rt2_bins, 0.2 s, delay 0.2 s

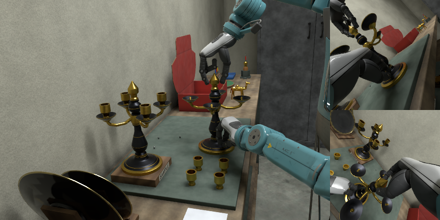R 435 -14 233, 0 -1 -100, 97 26 0, 18, tips 15 24 125, 15 69 125, 7 45 63. L 404 20 48, 41 -49 -77, -49 59 -64, 0, tips 15 -41 124, 22 -51 125, 4 -49 125. Camera 288 810 408, 34 -89 -30, -94 -33 -8

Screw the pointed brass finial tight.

0 128 128 129 128 128 182 207 128 128 128 128 128 128 128 128 130 128 128 128 128 128 128 255 128 128 128 128 128 128 128 128 128
